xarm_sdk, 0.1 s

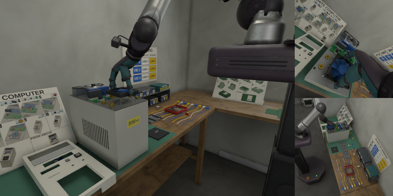R 450 210 289, 0 0 -100, 100 0 0, 88, tips 15 -6 125, 23 96 125, 6 96 125, -10 43 56, -22 42 51. Base. Camera -26 614 422, 63 -73 -26, -76 -65 0
arm.set_servo_cartesian([449.9, 210.3, 289.5, 179.9, 0.2, 90.0])
arm.set_gripper_position(776)
arm.move_thumb(15.1, -6.3, 124.8)
arm.move_index(23.4, 96.3, 125.5)
arm.move_middle(6.3, 96.3, 125.5)
arm.move_ring(-9.9, 42.8, 55.6)
arm.move_little(-21.7, 41.5, 51.1)
base.move(0.0, 0.0, 0.0)

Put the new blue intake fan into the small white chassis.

arm.set_servo_cartesian([450.8, 211.7, 283.7, 180.4, -0.8, 91.0])
arm.set_gripper_position(640)
arm.move_thumb(15.3, 15.4, 127.7)
arm.move_index(22.6, 84.7, 126.6)
arm.move_middle(6.3, 85.2, 125.3)
arm.move_ring(-10.1, 42.3, 55.9)
arm.move_little(-21.3, 41.5, 51.2)
base.move(-0.1, -0.1, 0.0)
